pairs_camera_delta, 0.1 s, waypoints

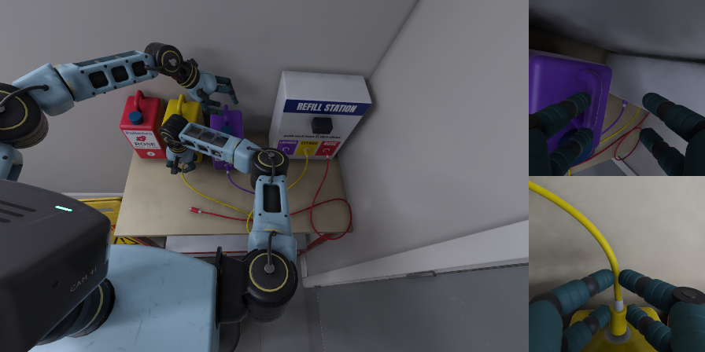R -298 -37 873, -20 43 88, -98 -12 -16, 2, tips 19 -9 128, 19 9 128, -19 14 130, -19 -12 130. L -120 -230 738, 52 19 83, 80 -46 -39, 44, tips 19 30 131, 19 -30 131, -19 -30 131, -19 30 131. Base. Camera 841, 11 -45 -89

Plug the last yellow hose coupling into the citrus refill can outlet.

R: position x=+2 y=-17 z=+9 rotation rx=+0.3 ry=+0.1 rz=+0.3 grip=-2 thumb thumb_x=-1 thumb_y=+29 thumb_z=-20 index index_x=+0 index_y=-40 index_z=-35 middle middle_x=+0 middle_y=-45 middle_z=-38 ring ring_x=+0 ring_y=+44 ring_z=-39 | L: position x=+0 y=-1 z=+2 rotation rx=-0.3 ry=-0.4 rz=+0.0 grip=+1 thumb thumb_x=+0 thumb_y=+0 thumb_z=+0 index index_x=+0 index_y=+0 index_z=+0 middle middle_x=+0 middle_y=+0 middle_z=+0 ring ring_x=+0 ring_y=+0 ring_z=+0 | base forward=+0 left=+0 turn_left=+0.0
